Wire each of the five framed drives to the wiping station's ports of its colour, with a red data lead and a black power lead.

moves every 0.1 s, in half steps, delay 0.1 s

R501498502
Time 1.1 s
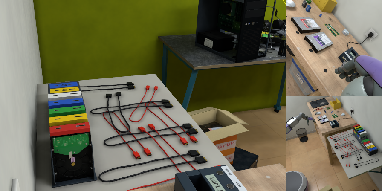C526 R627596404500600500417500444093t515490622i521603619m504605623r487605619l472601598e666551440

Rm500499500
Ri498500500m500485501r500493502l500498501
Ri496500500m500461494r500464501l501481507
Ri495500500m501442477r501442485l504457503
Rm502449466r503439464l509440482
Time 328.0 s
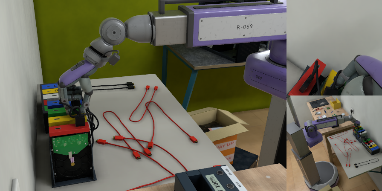C526 R458610444502600491404500472005t515531622i515567623m506536587r491532578l482532570e507560464

Rt501513496i501487497l502499496
Ri501489498m500498496r500499496l502499496
Rt501510497m501498496r500499496l502500496
Ri501491498m501498496r500499496l501500496
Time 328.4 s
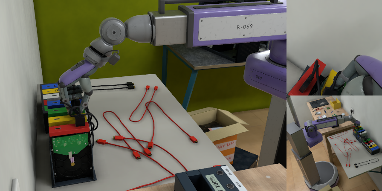C526 R458610444502600491404500472000t515536621i516562622m506534583r491531575l483531566e507560464

Rt501513496i502488497m500499496r500499496l501499496
Rt501514496i502488497m500499496r500499496l501499496
Rm500499496r500499496
Rm500499496r500499496l500500498
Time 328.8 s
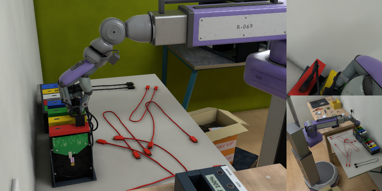C526 R458610444502600491404500472000t515536621i516561622m507533578r492529570l483530561e507560464

Rm500499496r500500496
R500502500t502519493i502483495m500500497r500500496l500501499
R500496500t503521491i503481494m500500497
R500490500i503480494r500500497l501501499
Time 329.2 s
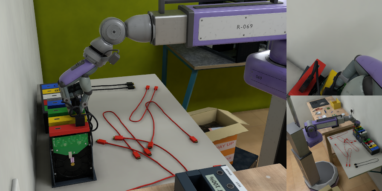C526 R458610444502600491404500472000t515536622i516561622m507531573r492529566l483530558e507560465

R500482500t502522491m500501498r500500497
R500468500t502522491i503481494m500501498
R500452500t502524490i504482493
R500438504
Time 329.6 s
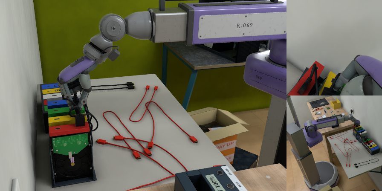C526 R458608444502600491404500472000t516538622i516557621m507532571r492528564l483531556e507557464

R499428512t502524490i501480493
R498422523i492485494
R501422539
R504438542t508521491i500480492
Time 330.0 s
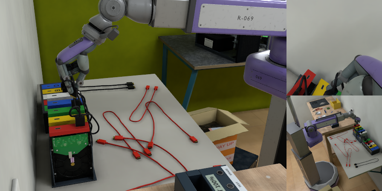C526 R458594446502600491404500472000t509542621i520557621m507533570r492528564l483531556e507546466

R504466527
hold
hold
hold
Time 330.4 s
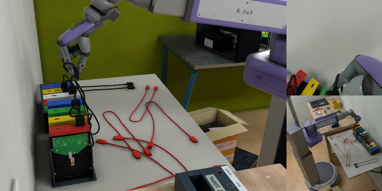C526 R458586451502600491404499473000t508541621i517557621m507533570r492528564l483531556e507540471

R518498520
R533500546502500499500
R538506577503504496500
R531514594504508494500
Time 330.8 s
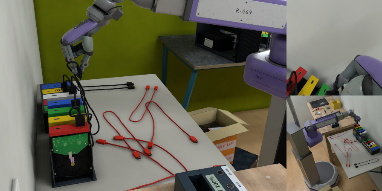C526 R460586453502600491404500472000t508541622i517557621m507533570r492528564l483531556e510540474

R523520604506510490500
R516526610508510489500
R513530609508510489500
R513534609508512489500
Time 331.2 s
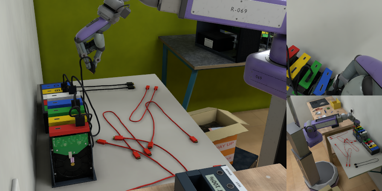C526 R466589472506600494403505477000t508541622i517556621m507533570r492528564l483531556e514542487

R514538606507512488500
R513542607509512487500
R514544604508512489500
R517548602508512489500
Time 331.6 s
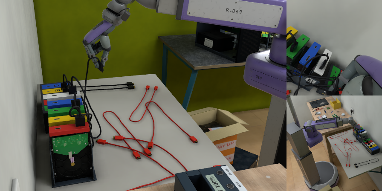C526 R469597495514599498402514486000t508541622i517556621m507533570r492528564l483531556e514546501

R519552602508512489500
R520554599510510489500
R520558594508510489500
R523560591508510489500
